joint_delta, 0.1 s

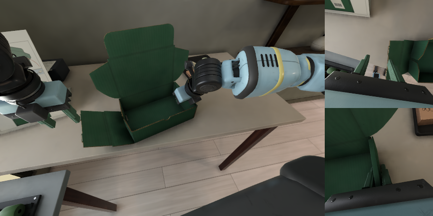R joints 130 50 -101 117 62 -68 62, 577 -211 21, 49 6 -87, 19 -98 4, 15. L joints 152 41 -106 113 99 -81 69, 510 178 113, 16 1 -99, 0 -100 -1, 52. Torso joints 257. Base. Head -17 48. Camera 233 -23 395, 64 -20 -74, -29 -96 0

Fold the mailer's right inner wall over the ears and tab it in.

R492500495499483508507500 L482524476525458518610500 B500500500 E500499
